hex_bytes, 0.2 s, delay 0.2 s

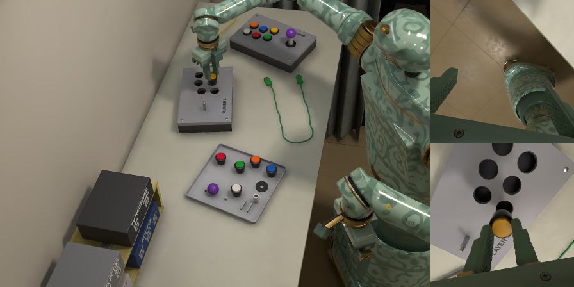R -115 1296 1439, 0 100 -1, 72 1 69, 24. L 206 1158 690, 0 100 0, -26 0 97, 110. Base. Camera 1426, -6 75 66, 100 8 0

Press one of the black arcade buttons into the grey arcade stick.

804801813800800800E01800800800800800800000800800800
